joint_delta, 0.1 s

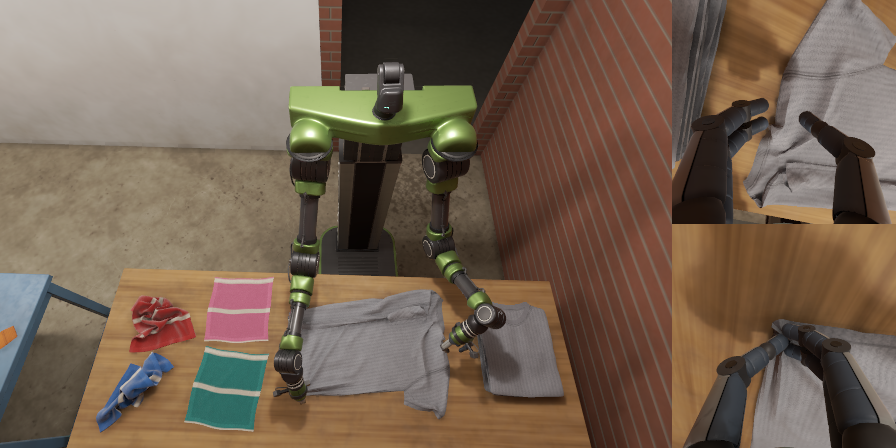R joints 8 34 58 23 -54 144, 746 -279 811, 8 0 -100, -94 -34 -7, 0, tips 0 -4 145, 12 6 148, -12 6 145. L joints 18 19 98 45 -101 97, 610 296 902, 24 0 -97, 23 -97 6, 33, tips 0 25 145, 12 -25 147, -12 -25 147. Torso joints 599. Base. Camera 798 -151 2293, -46 1 -89, 1 100 0

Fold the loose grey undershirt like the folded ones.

Rt500525484i500476488m500484492 L475524452481592570499t500500500i500500500m500499500 B500500500
